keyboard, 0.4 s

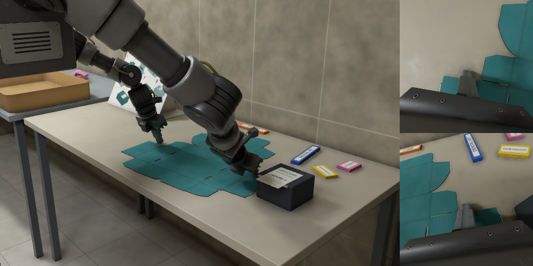R 172 558 1203, 48 66 58, 77 1 -64, 0. L -156 558 1487, 26 91 32, 77 0 -64, 0. Base. Camera 1353, 0 34 94, 100 0 0

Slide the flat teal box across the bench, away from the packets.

R> a42 s42 k6 e2 j5 L> a31 s31 e2 l1
